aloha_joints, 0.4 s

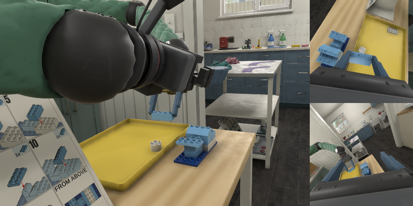R joints 83 68 -98 99 4 35 -87, 827 -321 276, 40 91 -12, 85 -41 -33, 110. L joints 87 35 -108 100 -61 43 -57, 733 -24 105, -15 -62 -77, -97 23 1, 62. Torso joints 722. Base. Camera 851 -747 314, -19 95 -24, 98 17 -7
[1.526, 0.610, -1.890, 1.745, -1.069, 0.747, -0.998, 0.57, 1.445, 1.187, -1.716, 1.726, 0.068, 0.608, -1.511, 1.00, 0.722, 0.000, 0.000, 0.000]

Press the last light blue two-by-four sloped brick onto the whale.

[1.470, 0.496, -1.788, 1.436, -0.941, 0.966, -1.273, 0.48, 1.450, 1.190, -1.717, 1.732, 0.065, 0.605, -1.506, 1.00, 0.719, 0.000, 0.000, 0.000]
